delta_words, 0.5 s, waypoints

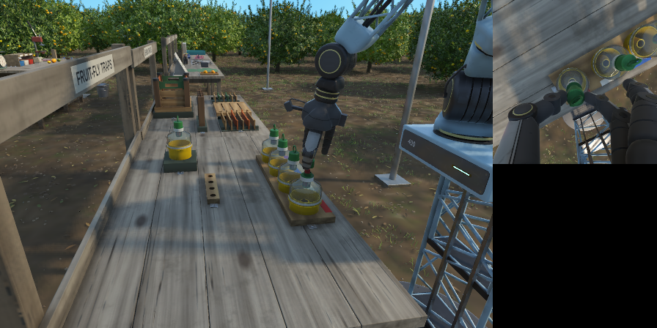R 185 333 836, -12 99 12, 38 -7 92, 26, tips 0 -25 175, 30 94 176, 0 25 177, -30 95 176. Base. Camera 518, 1 39 92, 100 -1 0

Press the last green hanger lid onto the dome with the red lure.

R down 29 away 1 tipnear 1 cw 3 tipleft 1 close 14t500531486i500500500m500451473r500500500 B500500500
